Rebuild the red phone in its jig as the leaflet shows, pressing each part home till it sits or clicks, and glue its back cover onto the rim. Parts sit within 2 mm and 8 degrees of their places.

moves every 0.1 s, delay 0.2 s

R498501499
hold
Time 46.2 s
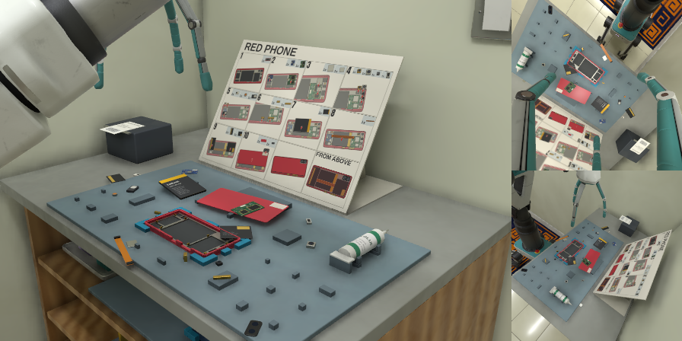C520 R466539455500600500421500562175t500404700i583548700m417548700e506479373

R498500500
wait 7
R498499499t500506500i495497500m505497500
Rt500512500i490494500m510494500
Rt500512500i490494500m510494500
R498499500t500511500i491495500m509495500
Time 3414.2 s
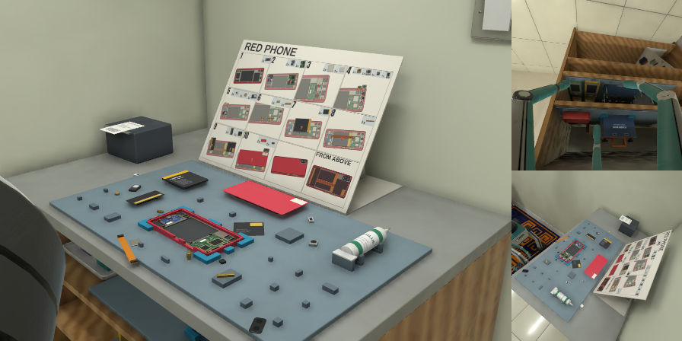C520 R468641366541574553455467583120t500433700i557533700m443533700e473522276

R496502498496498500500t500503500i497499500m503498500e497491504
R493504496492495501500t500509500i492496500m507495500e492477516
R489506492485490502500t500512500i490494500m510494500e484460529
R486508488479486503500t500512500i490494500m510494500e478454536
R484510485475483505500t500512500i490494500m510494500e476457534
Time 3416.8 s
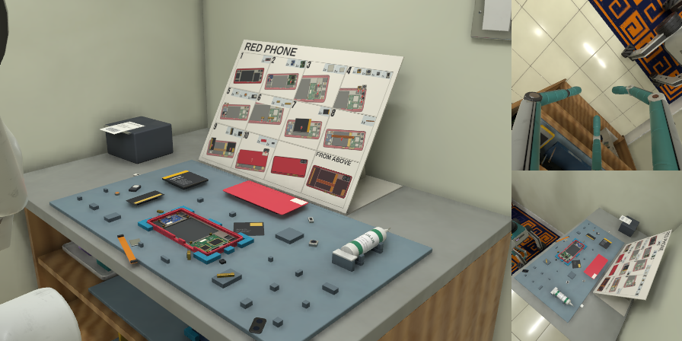C520 R451651349500600500412500547070t500458699i536521699m464521699e460499302

R498473500e497482490
R498469500e497480488
R498467500e497479487
R498469500e498480488
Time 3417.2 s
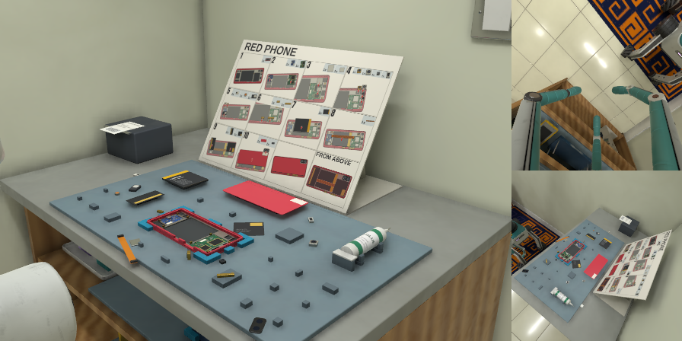C520 R451644349501600501412500547070t500458699i536521699m464521699e458492300

R498469500e499481488
R499472500e500482489
R499471499e500482488
R498472500e500483489
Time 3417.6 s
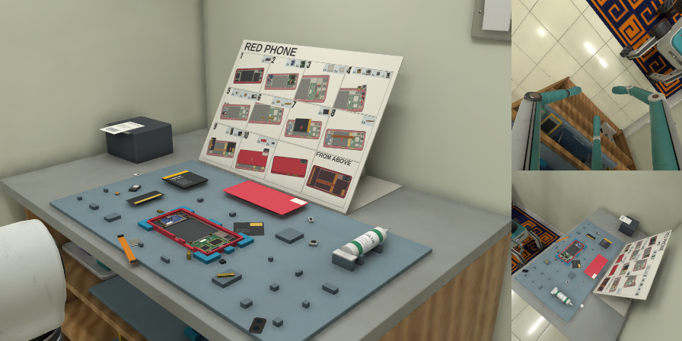C520 R451633349501600501412500547070t500458699i536521699m464521699e455483296

R498474500e501485489
R498474500e502486488
R498475500e502486489
R498475500e502486489
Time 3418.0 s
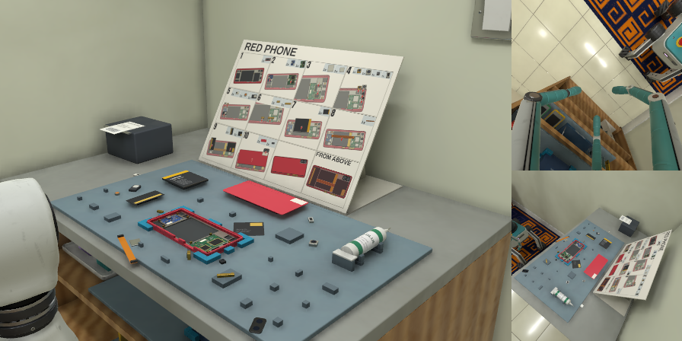C520 R451623349501600501412500547070t500458699i536521699m464521699e453475294

R499476500e502486490
R498476500e503487489
R499475500e503486489
R498474499e503485488
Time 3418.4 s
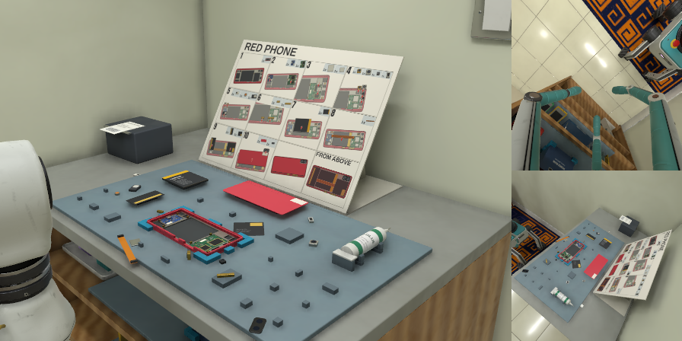C520 R451614349501600501412500547070t500458699i536521699m464521699e452468292

R498474499e503485489
R498474500e504485490
R498473500e504485490
R498472500e504484489
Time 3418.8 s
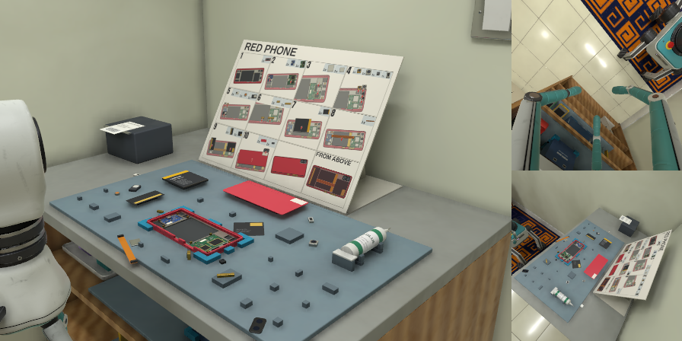C520 R451606349501600501412500547070t500458699i536521699m464521699e451461290

R498473500e504484490
R498472500500500500500e504483490
R498472500e504483491
R498472500e504482490
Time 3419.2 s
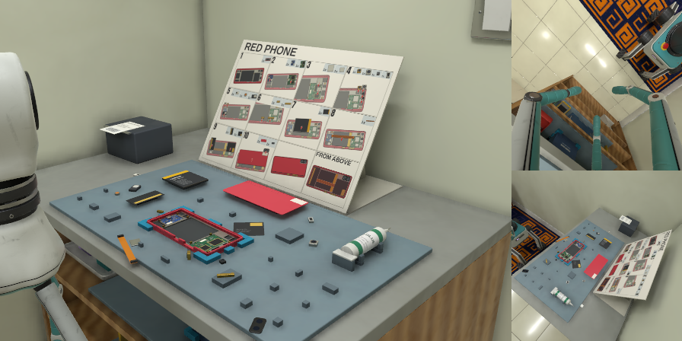C520 R451596349501600501412500547070t500458699i536521699m464521699e451453289

R498474500e505484491
R498474500499500500500e505484491
R498473500e505484491
R498473500e505483491
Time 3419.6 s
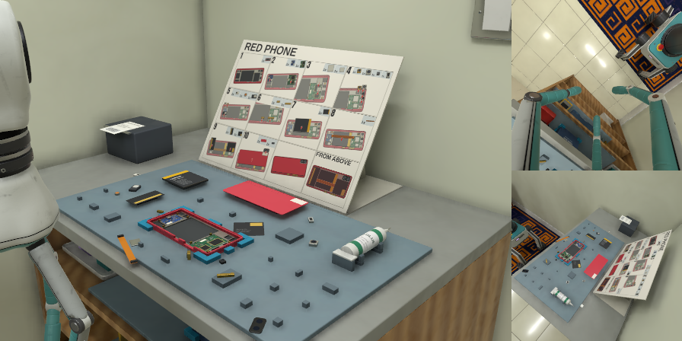C520 R451587349501600501412500547070t500458699i536521699m464521699e451445287

R498474500e505483491
R498475500e505483491
R498476500e505484491
R498476500e506485491
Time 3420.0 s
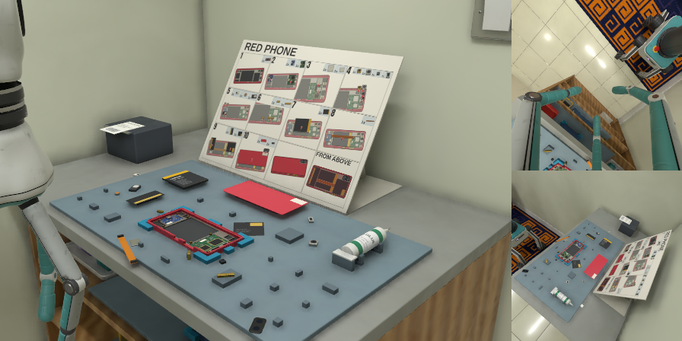C520 R451578349500600500412500547070t500458699i536521699m464521699e451438287

R498474500e506483490
R498473500e506482490
R498473500e506482490
R498474500e506483491
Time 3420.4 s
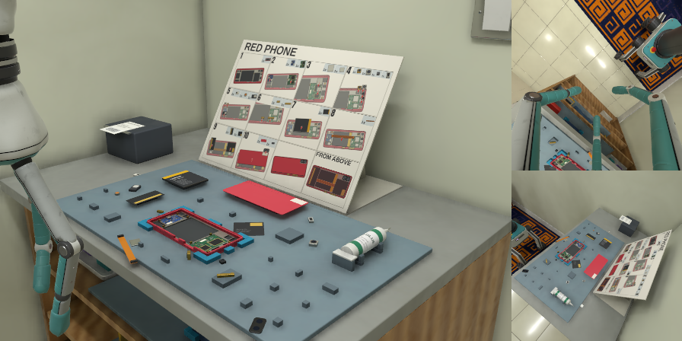C520 R451570349500600500412501547070t500458699i536521699m464521699e451430286

R498475500e506483491
R498477500e506484492
R498479500e507486493
R498483500e507490493
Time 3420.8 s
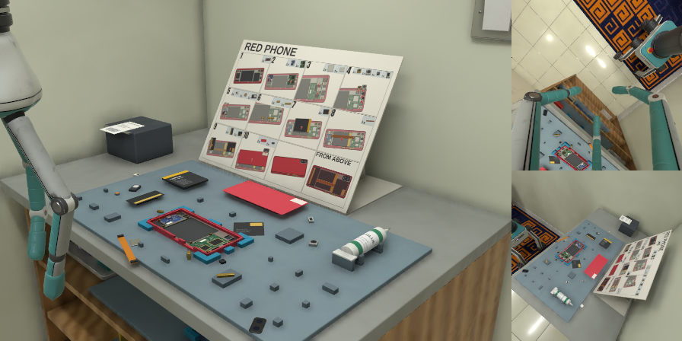C520 R451561349500600500412500547070t500458699i536521699m464521699e451422285

R498487500e507495492
R498493499e506500491
hold
hold
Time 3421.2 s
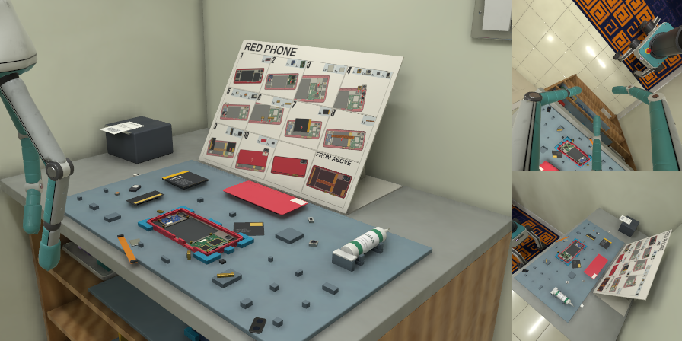C520 R451555349500600500412501547070t500458699i536521699m464521699e452416285

hold
hold
R498499500
R501498498500501500500
R504497495500502500500
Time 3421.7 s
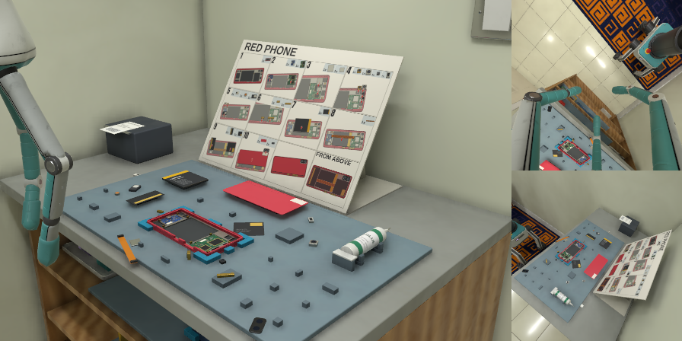C520 R451554349500600500412500547070t500458699i536521699m464521699e452416284

R509496491500504499500
R514494486500506498500
R518492482501507497500
R522491477501509497500
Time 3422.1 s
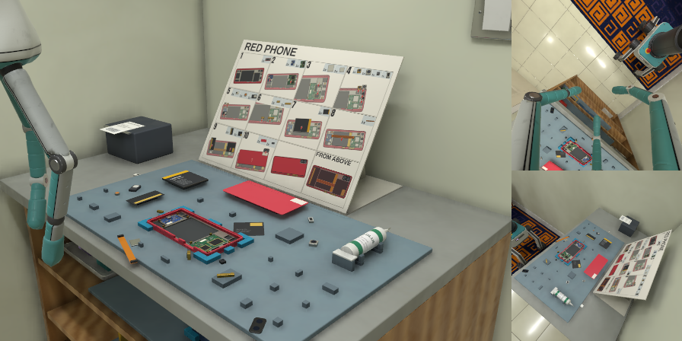C520 R454553347501600500413501549070t500458699i536521699m464521699e453415282

R524490472501510497500
R526490468501512497500
R526490464501513497500e501501456
R525491461501515498500
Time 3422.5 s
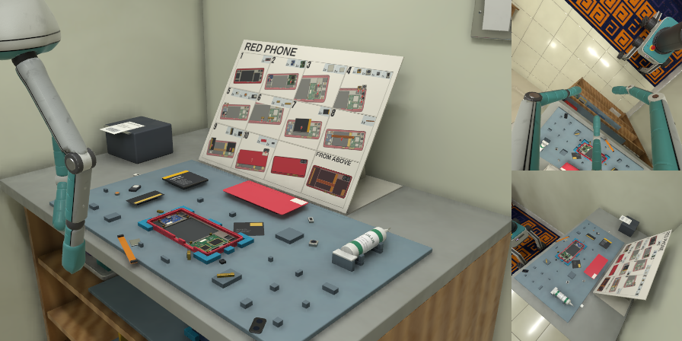C520 R462550339504600501419503558070t500458699i536521699m464521699e453414274

R523492458502515498500
R520494457502517499500
R515498455503517500500
R510502456503518501500
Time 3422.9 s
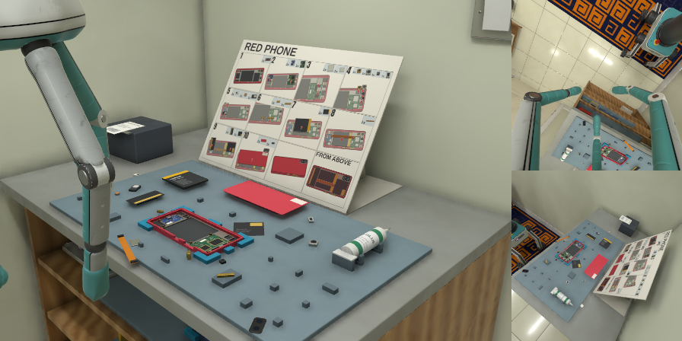C520 R471547326506600502430503571070t500458699i536521699m464521699e453413259

R503507458504518503500e495526441
R497511462505517504500e494532442
R490515467505516505500e494539445
R485518474505515506500e493541449
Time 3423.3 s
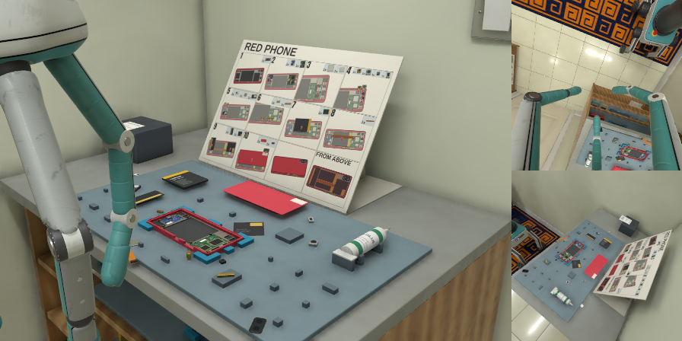C520 R475547312505600506446498584070t500458699i536521699m464521699e451416240

R483519480504513506500e493544455
R482519486504509506500e493546461
R483519490504506506500e494546469
R483518495503503505500e495545475
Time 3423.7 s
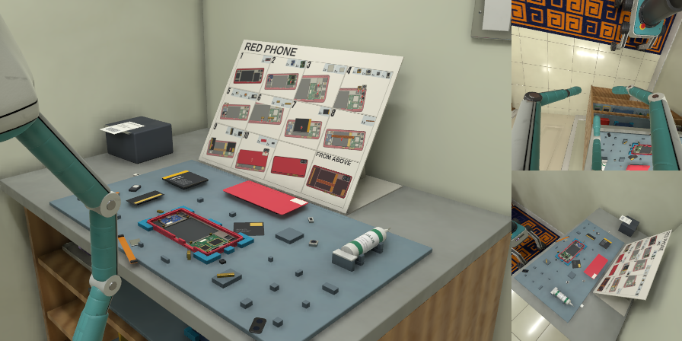C520 R471553304499599512461489591070t500458699i536521699m464521699e448427223

R481519501503501505500e496546480
R478519507503499506500e497547484
R475519513503498506500e499547490
R472519520504496506500e502546498
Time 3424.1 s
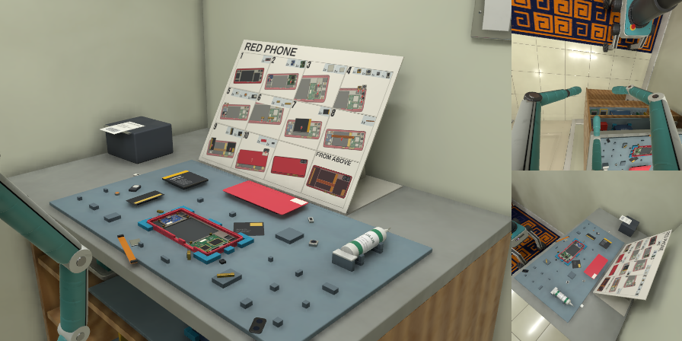C520 R466559302493599516465483592070t500458699i536521699m464521699e446441214

R470518525503494506500e503546503
R467517530503492506500e506544510
R467513534503491505500e507540515
R465511538503489504500e509536520
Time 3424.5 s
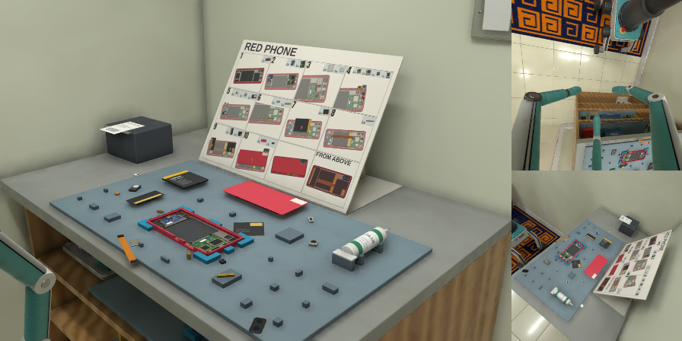C520 R456565308485597519462476590070t500458699i536521699m464521699e447456212

R464509542503487503500e511533526
R465506541502486502500e512526528
R466503540502485501500e513520532
R467500539502484500500e513516534
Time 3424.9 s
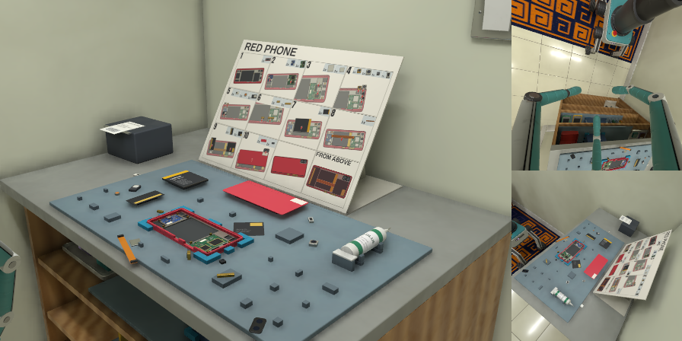C520 R445568321478595520453472583070t500458699i536521699m464521699e449470218

R469498538501484499500e513511535
R472496535500484498500e513506536
R475495533500484497500e513500538
R478494530499484496500e512497536
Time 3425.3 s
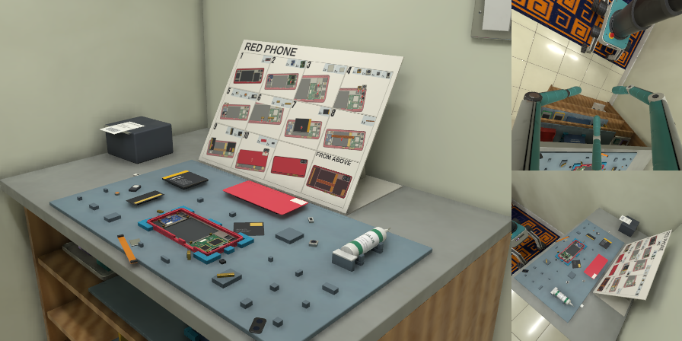C520 R435568333475595518439470573070t500458699i536521699m464521699e454477231

R480493527499484495500e511493535
R483492524498485493500e510491533
R486491521498485493500e509487531
R490491519498486492500e508484528
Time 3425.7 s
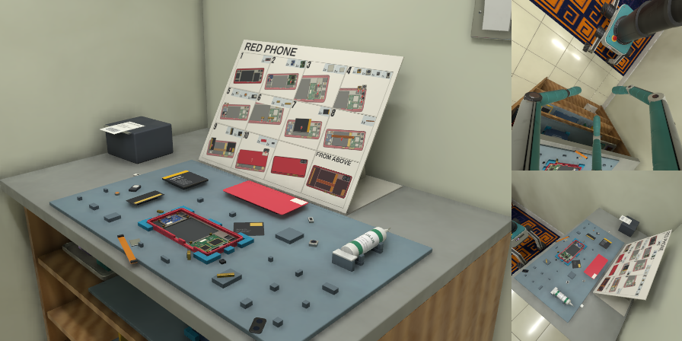C520 R428566343476596512425474561070t500458699i536521699m464521699e458478245

R493491517498487492500e506484526
R495491514498488492500e505482523
R497491512497489492500e504483521
R499491510497490492500e504481517
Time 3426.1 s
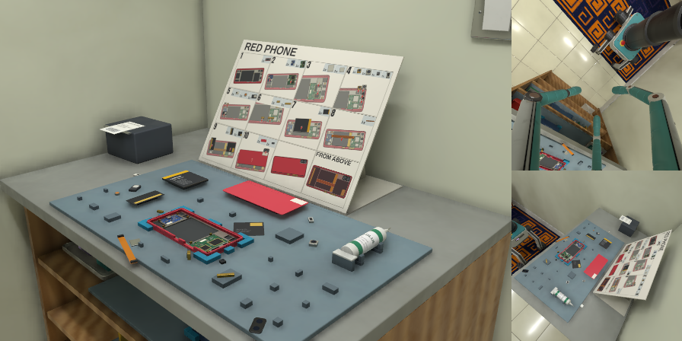C520 R426563349483598507414482548070t500458699i536521699m464521699e461474258

R500492509498491492500e503482514
R501492507498493493500e502483511
R501493506498494494500e502484506
R502494504498495494500e501487505
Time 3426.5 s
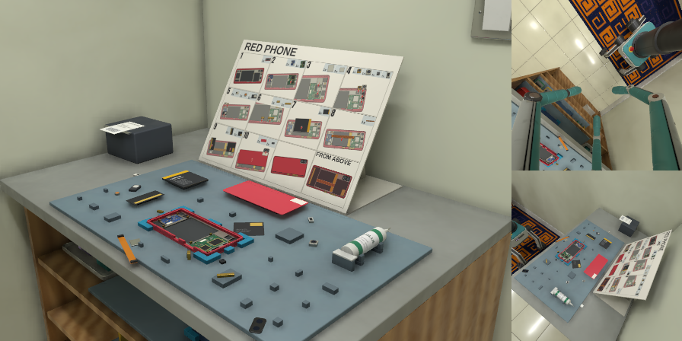C520 R426560352492600503408491538070t500458699i536521699m464521699e462468267

R501495504498495495500e501490502
R501496503499496496500e501492497
Re501493494
R500499501500499498500
